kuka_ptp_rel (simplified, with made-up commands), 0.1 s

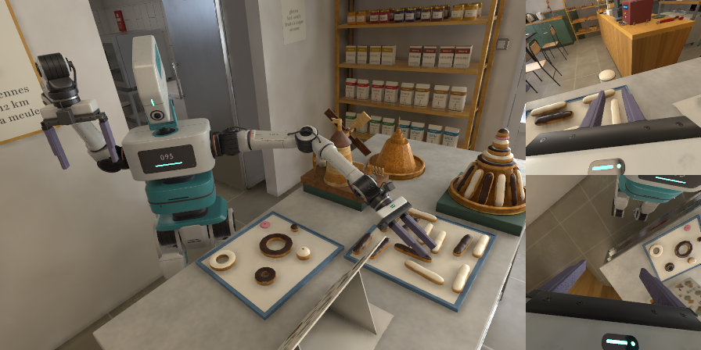R joints 158 10 -136 57 -23 111 -149, 416 -145 466, 0 0 -100, 0 100 0, 128. L joints 101 75 -125 55 -105 12 35, 598 786 118, 76 45 -47, 52 -86 0, 39. Torso joints 375. Base. Camera 1319 297 822, -88 4 -47, 10 99 -11

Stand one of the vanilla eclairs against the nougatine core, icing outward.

R: PTP_REL {A1 0.02, A2 -0.18, A3 -0.23, A4 -0.11, A5 0.19, A6 -0.02, A7 -0.12}
L: PTP_REL {A1 -5.67, A2 -0.50, A3 4.16, A4 -1.36, A5 -4.17, A6 -1.64, A7 4.13}
